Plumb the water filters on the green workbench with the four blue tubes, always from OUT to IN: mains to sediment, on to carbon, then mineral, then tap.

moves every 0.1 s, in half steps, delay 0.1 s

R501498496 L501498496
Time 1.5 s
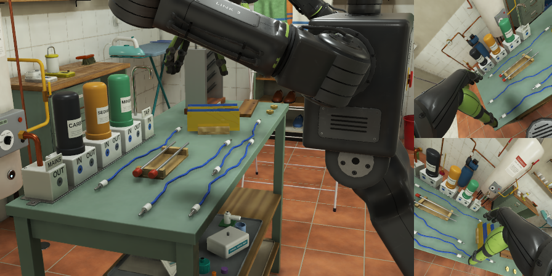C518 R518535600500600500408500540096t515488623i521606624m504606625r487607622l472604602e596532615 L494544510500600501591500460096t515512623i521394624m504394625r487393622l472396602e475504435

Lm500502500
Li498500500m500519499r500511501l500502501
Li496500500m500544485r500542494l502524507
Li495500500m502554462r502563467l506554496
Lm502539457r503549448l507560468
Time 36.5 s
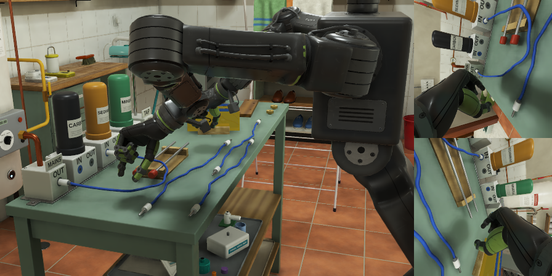C518 R497603602503582557400500506019t515523624i516571625m506544574r490541566l479539559e563528628 L454602498464582456579501438019t515477624i515430625m506456574r490460566l479461560e481525435

R553528534502536500500 L537528488500468500500e493526539
R548530529502534500500 L532530490500468500500e494526542
R542530524502532500500 L528530491498470500500
R529524518502526498500 L520524491498476500500
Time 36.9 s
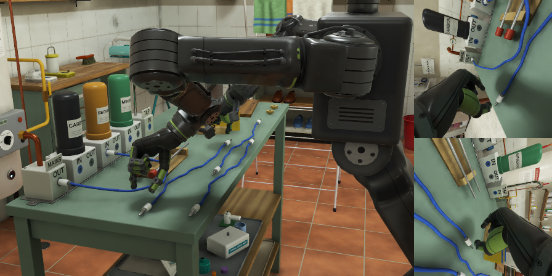C518 R509610609518582554405499532019t515523624i516571625m506544574r490541566l479539559e567535629 L462609495477582448591500460019t515477624i515430625m506456574r490460566l479461560e479531444

R515514509502518498500 L511516494500484500500
R506506501 L505508497
R503500496500502500500 L502502498500498500500
L500498498
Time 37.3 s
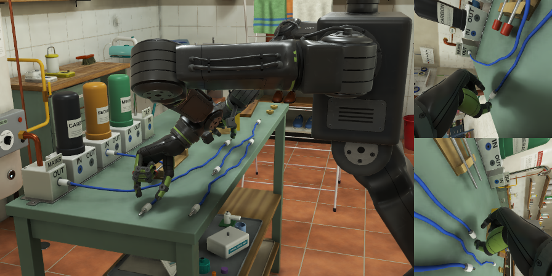C518 R512613611524581553409500542019t515523624i516571625m506544574r490541566l479539559e566537629 L464612495482582446595500469019t515477624i515430625m506456574r490460566l479461560e479535448

R500498498
hold
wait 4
R503494496 L501498496
R503494494 L499500496
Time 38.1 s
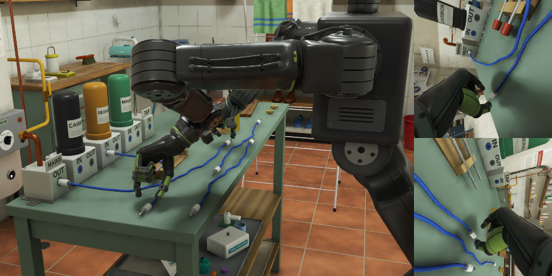C518 R512613611524581553409500542019t515523624i516571625m506544574r490541566l479539559e566537629 L464612495482582446595500469019t515477624i515430625m506456574r490460566l479461560e479535448

hold
hold
R502498498
Rt500504500i500498500 Lt500498500i500503500
R502512498t500505500i500497500 L502514498t500496500i500504500
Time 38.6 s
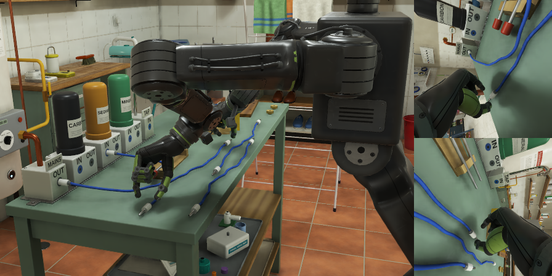C518 R512613611524581553409500542019t515523624i516571625m506544574r490541566l479539559e566537629 L464612494482582446595500469019t515477624i515430625m506456574r490460566l479461560e479536447

R505530497500498500500t500505500 L500532500502498500500i500505500
R503532496t500504500i500497500 L500534502t500497500i500505500
R502524498t499504500i499497500 L502524500t499497500i500505500
R502512498t499504500i499497500 L502512498t499497500i500505500
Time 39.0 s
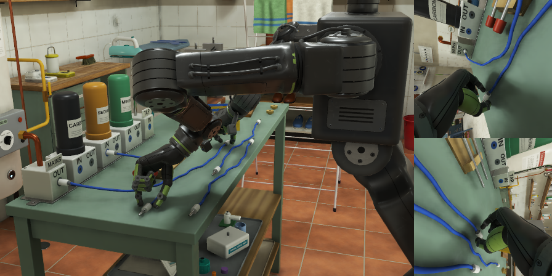C518 R512619611524581553409500541011t515529624i516567625m506544574r490541566l479539559e565540628 L464618495483583446595500470012t516473624i515436625m507456574r490460566l479461560e479539449

Rt500504500i500496500 Lt500497500i501505500
Rt501504500i500496500 Lt501497500i501505500
Rt501505500i501495500 L503502496500500500500t500497501i501506500
Rt501505500i501495500 Lt500497500i501507499
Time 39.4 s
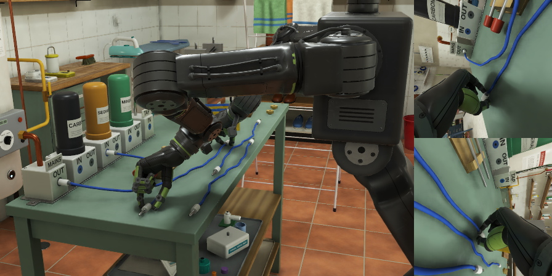C518 R513620610524581553409500541005t514534625i515564625m506544574r490540566l479539559e564541628 L463619495482582446595501470007t515469624i515439626m506456574r490460566l479461560e479540449

Rt501505500i501495500 L503502496t500496500i501508499
Rt500502499i500497499 Lt500494500
Rt501509497i501490497m500500499r500500499l500500499 Lt500494498i501508497l500500499
Rt502516494i503483494m500500497r500500497l500500497 Lt502487496i503515494m500500497r500499498l501500498
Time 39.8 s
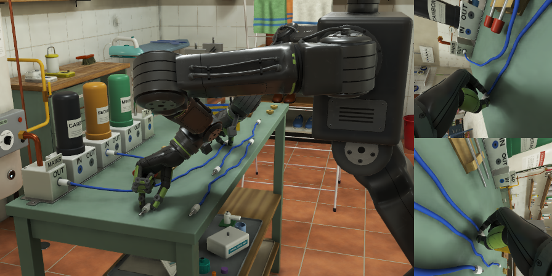C518 R513620611524581553409500541002t514536625i515562626m506544574r490540566l479539559e564541628 L463619495482582446595501470003t515467625i515441627m506456574r490460566l479461560e479540449

Rt503520492i504480492l501500497 Lt502481492i504522490r500500497l501500497
Rm500500497r500500497 Lt502481493i504522491m500500497r500500497
Rm500500497r500500497l501501498 Li503522491m500500497r500500497l501500497
Ri502480492m500500497l501500498 Lt503482494m500500497r500500497
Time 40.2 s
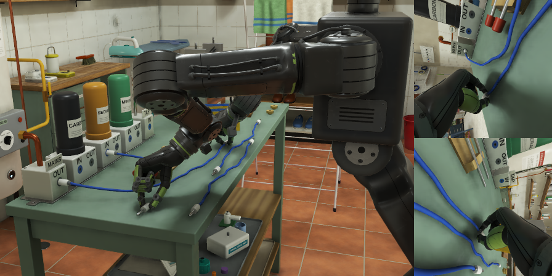C518 R513620611523581553409499541000t515538624i517561625m507544571r490540562l479539556e564541628 L463619495482582446595502470001t514465624i518442626m507456571r490460563l479461557e479540449

Rt502518493m500500497r500500497l500500498 Lm500500497r500500497l500500498
Rt502517494i503482494m500500497l500500498 L503500496t504481493m500500497r500500497l500500498
Rt502518493i503481493m500500497r500501497l500500498 L503496496
Rt503519493m500500497l500501498 Lm500500497r499499498l500499498
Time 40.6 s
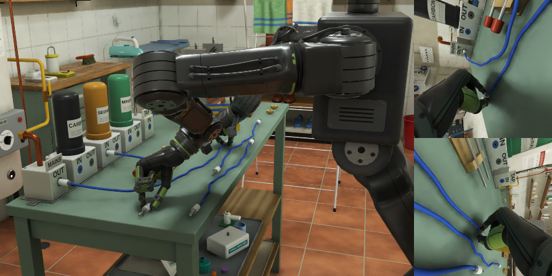C518 R513620611524581553409500541000t515537624i516561625m507544567r490540559l479540553e564541628 L463619495482582446595501470001t514466624i516443626m507456567r491460559l479461554e479540449

Ri504480493m500500497 Lt503485495i503517494m500500497r499499498
Rr499501498l500501499 Lt503491498i502511497m500500497l500499498
Lt503492498m500499498r500499499l500499499
Ll500499499
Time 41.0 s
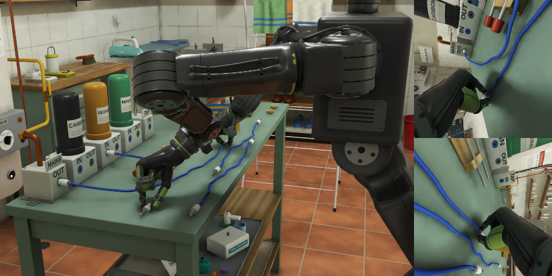C518 R513620611524581553409499541000t515537624i517561626m507544564r490542557l478541552e564541628 L464619495482582446595501470002t515467624i516443626m507456563r490459557l479460552e479540449

Lt501490497i501510496r500498499l500499499
L503498519
L506496546e501500549
R501498496 L509494573498500502500
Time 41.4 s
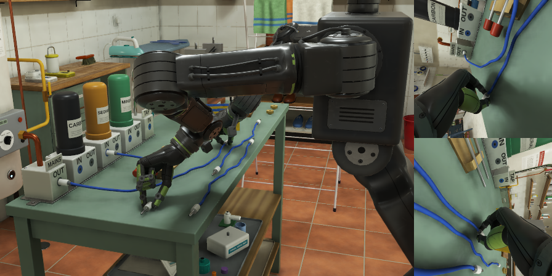C518 R513619611524581553409499541000t515537624i518561626m507544563r490542556l478541551e564541628 L464619498482583446595501470003t516467624i516443626m507455563r490457556l478459551e479541450

R500494498502498498500e489490496 L509490595496500501500
R501480496509492496500e487486496 L509478583491504503500
R499462492516486493500t504515495i500485494m500501499r500502499l500501499 L510462559485506505500
R497446485522480492500t504509498i498491497 L507448528480512509500
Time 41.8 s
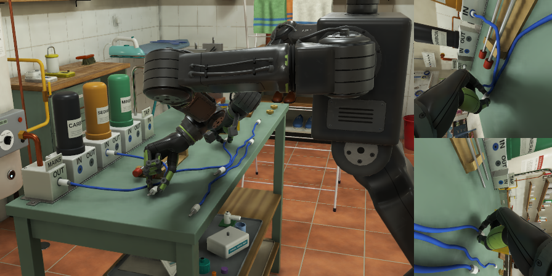C518 R512617611523578558407500538000t514537624i518560626m507544563r490542556l478541551e563539628 L465615516480579442595501468003t515467624i516443626m507455563r490457556l478459551e481542468

R489436480524476492500 L503438507480520509500
R480430474523472494500t504510497i500492497 L499432496480526509500
R475426469521468496500e479460490 L496428491480528509500e504440503
R472424464517466497500e484452489 L494426489484530509500
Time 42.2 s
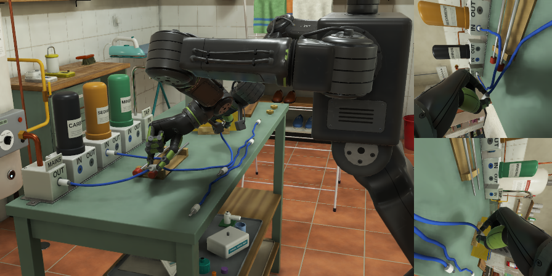C518 R509603607514566574402500519002t516536625i515561625m507545562r490544555l478542551e559534626 L465601517465567435589501454003t515467624i516443626m507455563r490457556l478459551e482534473

R468422462514466499500 L492426486488530508500
R463422459510466500500 L491426484491532506500
R459424456508464499500t501509497 L489426484493534503500
R459430456506462499500t500511496i501489497 L487432481496534501500
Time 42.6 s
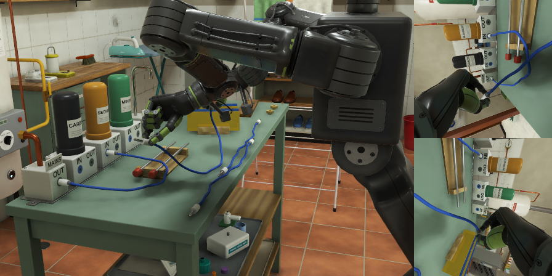C518 R500586599494558581400501493002t517537625i515561625m507545562r490544555l478542551e557524624 L462585515446559440575501433003t515467624i516443626m507455563r490457556l478459551e482519468

R459436456502462500500t500513495i502487496e514458499 L485438483498534502500e507446428
R457442456500462500500t501515494i503485495 L482446487500536502500e510452425
R457450458500462500500t502517494i503483494 L484454489500536500500i502512496l500499500
R457462458500464502500t502518493i503481493 L485464491500536500500t501487496i503514495
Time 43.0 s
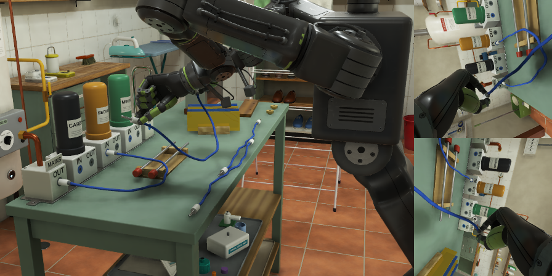C518 R489572590472557577407502464001t516537624i516561625m507545562r490544555l478542551e560515624 L458572513431557456554500416003t515467624i516443626m507455563r490457556l478459551e484507452

R457472458500464502500t502519493i503480493 L485472495502536500500t501485495i503516494
R457482458500462500500 L484484501502538498500t502483494i503518493
R458492460498462500500 L482494507500536498500t502481494i502520492
R460496462498462500500e502498500 L486498512500536498500t503480493i503521491e511504453
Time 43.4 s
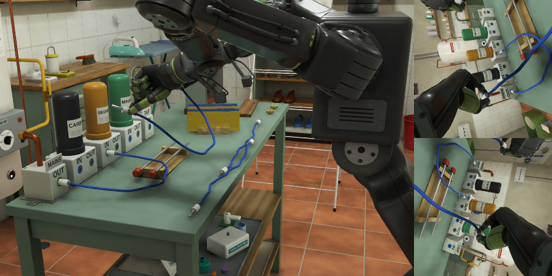C518 R479568581452557566420502440001t516537624i516560626m507545562r490544555l478542551e561513624 L454567514422558477529500404002t515467624i517443626m507455563r490457556l478458551e486505436

R460498464498462500500e500496498 L487498518502538498500e509504459
R463502467498462500500e496502499 L486504520502538498500
R463512469498462500500e494506501 L484512520500538498500
R462530477496462499500e488514498 L480530519501536496500
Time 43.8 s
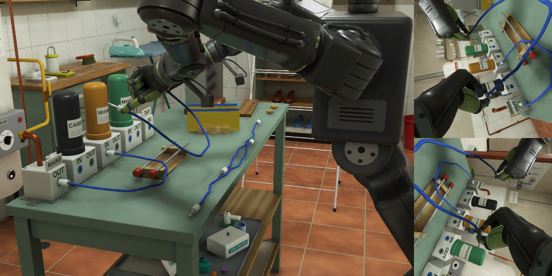C518 R469568572435558549440502420001t516537624i516560626m507545562r490544555l478542551e561512623 L450568519419558500501500400002t515467624i516443626m507455563r490457556l478458551e488506427

R462546487496462497500e486520499 L474548518501536494500
R462564499495466493500 L469566515501534492500
R460580507494472489500 L463582512500530490500
R459592511493482484500 L459592511497518483500
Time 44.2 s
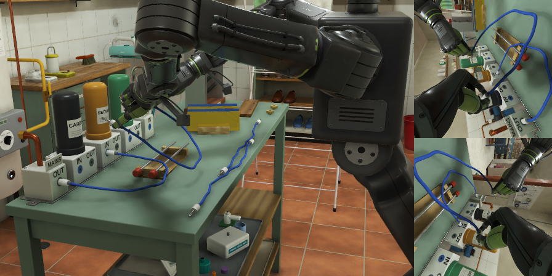C518 R460581570428562529463501407001t516537624i516560626m507545562r490544555l478542551e557516623 L444581523424562520475501403002t515467624i516443626m507455563r490457556l478458551e486513424

R457594513491492480500t501518493i502483493 L459594513494508477500t503482494i503519493
R457594513491498472500t501516494i502485494 L459590515493502472500t504480492i504521491
R457588513490500468500t501518493i502483493 L457584515491500470500
R462562509490502474500t502519492i503481492e422500423 L463564512493500472500t503480493
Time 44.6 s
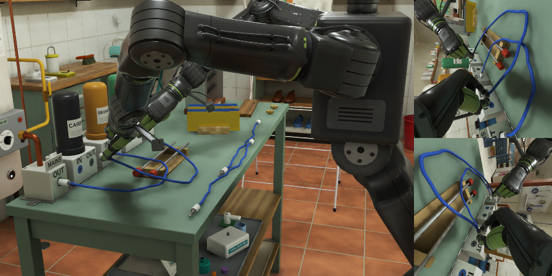C518 R450603573439576521469501405001t515537624i516561625m507545562r490544555l478542551e542518614 L434602527438576521469501405002t515467624i516444626m507455563r490457556l478458551e481520436

R472538507493502481500e452520453 L472540509493500481500
R487520506496500489500t502518494i503482494e476518475 L487518504496500489500t503481494i504519492
R500504502t501512496i502488496e489512492 L500500502t502487496i502513495
R504498499t501508498i501492498e496506497 Lt502490497i498510496
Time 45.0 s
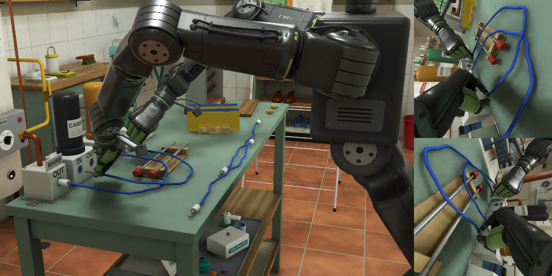C518 R445611575449584517469501405001t515537624i515561625m507545562r490544555l478542551e531520603 L429611528449584518469501405002t515467624i523444626m507455563r490457556l478458551e480520452

Re496504497 Lt504491498i495511496
Rt501509497 Li500510496
hold
hold
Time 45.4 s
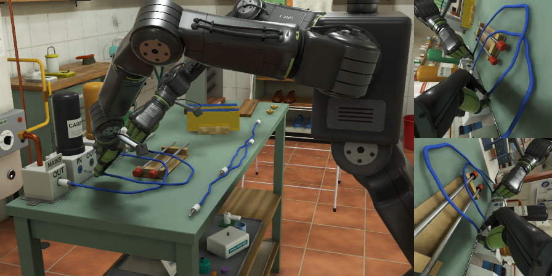C518 R445611574448584517469500405001t515537624i515561626m507545562r490544555l478542551e531520603 L430611528449584517469501405004t517468625i516444626m507455563r490457556l478458551e480520453

hold
hold
Lt500489496i501509497
hold
R502498500
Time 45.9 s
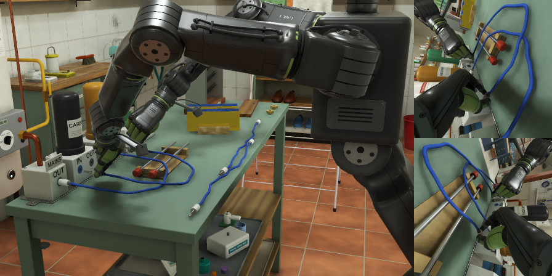C518 R445611574448584517469500405001t515537624i515561626m507545562r490544555l478542551e531520603 L430611528449584517469501405004t517468625i516444625m507455563r490457556l478458551e480520453

hold
R504498501
hold
hold
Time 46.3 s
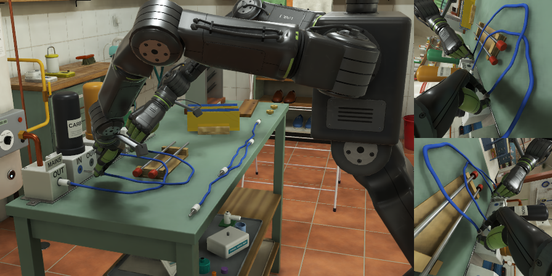C518 R445611575448584517469500405001t515537624i515561626m507545562r490544555l478542551e531520603 L429611528449584517469501405003t516468624i516443626m507455563r490457556l478458551e480520453

R498496502t500508498i501490497 L500494502500502500500
R495496503 L495492505498504498500e501502516
R495498505500500498500 L493494507499504496500e501506516
R493498505 L495496505498504498500e499508514
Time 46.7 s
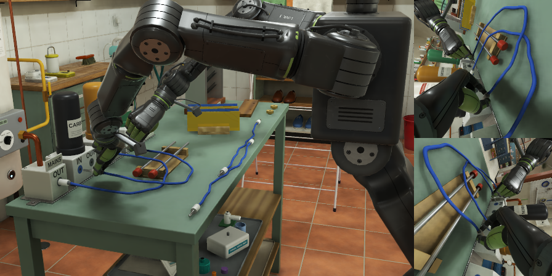C518 R444611575448584517469500405002t515536625i515561626m507545562r490544555l478542551e531520603 L429610529450585518468501405003t516468624i516443626m507455563r490457556l478458551e480520454

R491496503e494512497 L493496503
R491498503 L489496502
R489496504 L489498504
R489496502 L489498504
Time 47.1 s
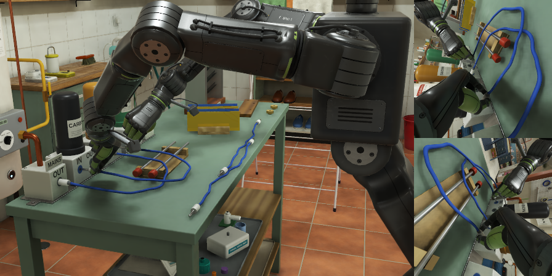C518 R442611576449584517469501405002t515536625i515561626m507545562r490544555l478542551e530521602 L427610530451585518466500406003t516468624i516443626m507455563r490457556l478458551e480521456

R493498503
L500498500
hold
hold
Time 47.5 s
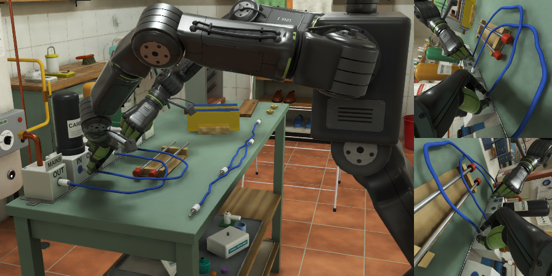C518 R440611577449584517469501405002t515536625i515561626m507545562r490544555l478542551e529522601 L425610531451585518466500406003t516468624i516443626m507455563r490457556l478458551e480522458

R502496498
Rt501512496i502488496m500500501r500500501 Lt501487497i502513496
R500498500t502518493i503483493l501500501 L498496498t501481494i503519493
R498498502t502519493i503482493 L496496497i504520492e496514499
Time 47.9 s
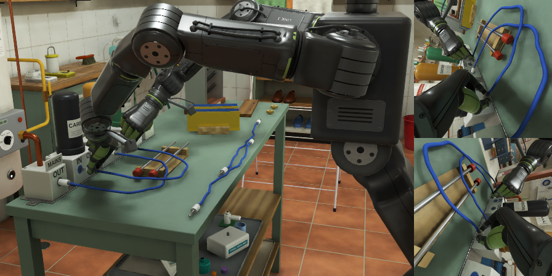C518 R440611577449584517469501405002t515536625i515561625m507545563r490544556l478542551e529522601 L425610531451585518466500406003t516467624i516443626m507455563r490457556l478458551e480522458

R495498503t502519493i503482493e494516499 L492498499t502481494
R491496504r500500499 L490498500
R486496508 L491498504t500478492i496522490
R486496508t502523491i504478491 L489500504t503475490i495525487
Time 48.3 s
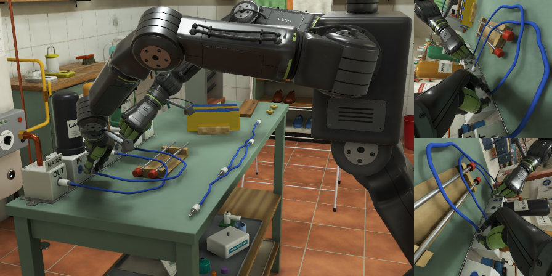C518 R439611577449585517469501405001t515537624i516560625m507545563r490543556l478542551e529524601 L423609530451585518466500406001t516467624i526445626m507455563r490457556l478458551e480524458

Rt502527489i505474489 L489500504t504471488i498529484e499516504
R493498503t503530486i506471486 L492500501502500500500t504468485i504530483
Rt503533483i507467483 L496508497t502476489i505522488
Rt504536481i508464480 Lt502476488i505523486m500500501r500500501l501501501
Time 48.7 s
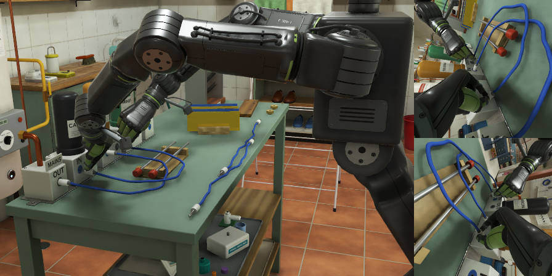C518 R438611578449584517469501405000t515538624i516560625m507545563r490543556l478542551e528525599 L422608531451585519466501406000t517461623i517451623m507455563r490457556l478458551e480525458

Rt504537479i508463478m500500499 Li505523487
L500504498t501485494i503513493m500500502r500501502l500501501
L500502498t499500499i500497499m500502507r500501504l500501503
L500502498t499509502i498486502m500501509r500502508l501502507
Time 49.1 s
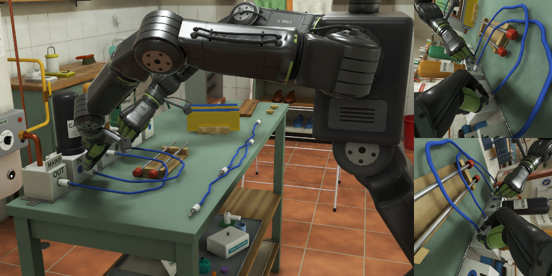C518 R438611578449585517469501405000t515538624i516560625m507545562r490543556l478542551e528525599 L422608531451585519466501406000t516460622i517451624m507455564r490458557l478459552e480525458

L505502497500498502500t499510502i498486502
L518508493501496508500t499511503m499500504r500501505
L528510491504494513500l500500502
L520504491t500502500
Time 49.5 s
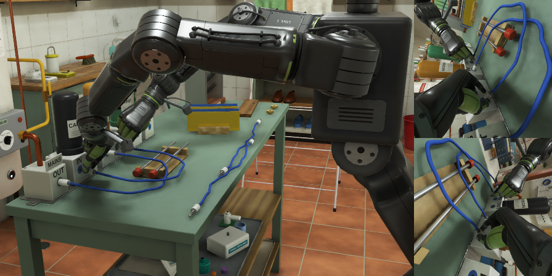C518 R438611578449585517469501405000t515538624i516560625m507545562r490543556l478542551e528524600 L423610531449584518467500405008t515470624i515437625m506456573r490460565l479461558e480525456

R498496502 Lt500499499
hold
L502498500
hold
